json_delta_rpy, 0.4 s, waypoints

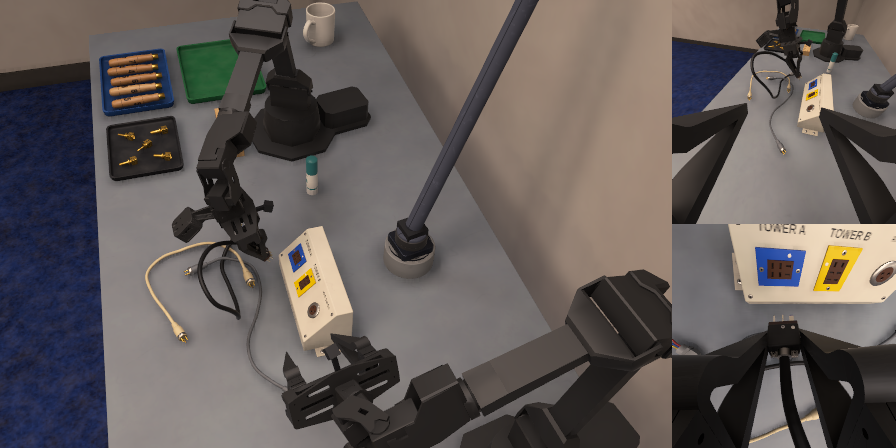R 290 -62 99, -24 19 -95, 12 98 17, 25. L 320 264 248, 4 -91 -42, -100 -4 -1, 66. Camera 511 722 1034, -30 -62 -73, -91 42 1

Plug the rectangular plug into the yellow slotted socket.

{"right": {"position": {"x": -9.3, "y": 3.5, "z": -1.1}, "rotation": {"roll": 14.1, "pitch": -5.8, "yaw": 17.2}, "grip": 0.22}, "left": {"position": {"x": -0.1, "y": -0.1, "z": -0.2}}}
